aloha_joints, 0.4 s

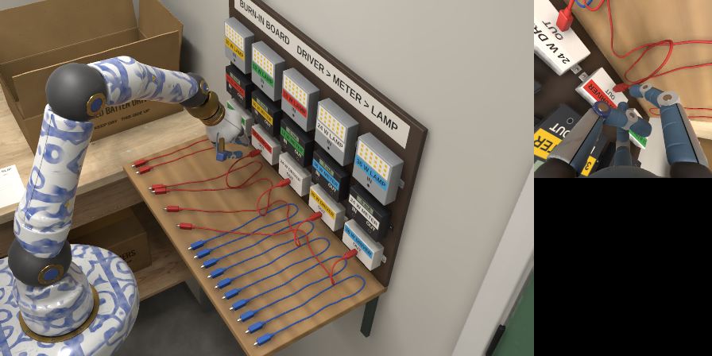R joints -5 19 19 108 -36 29 -68, 586 145 99, 52 0 -86, -38 89 -23, 29, tips 0 28 102, 17 10 147, -17 10 147. Torso joints 526. Base. Camera 25 -831 1053, 40 61 -68, 85 -53 2
[-0.079, 0.330, 0.324, 1.884, -0.623, 0.504, -1.190, 0.20, 0.000, 0.028, 0.102, 0.017, 0.010, 0.147, -0.017, 0.010, 0.147, 0.526, 0.000, 0.000, 0.000]

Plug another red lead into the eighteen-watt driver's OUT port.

[0.014, 0.391, 0.445, 1.889, -0.847, 0.480, -1.883, 0.20, 0.000, 0.029, 0.102, 0.017, 0.009, 0.147, -0.017, 0.010, 0.147, 0.526, 0.000, 0.000, 0.000]
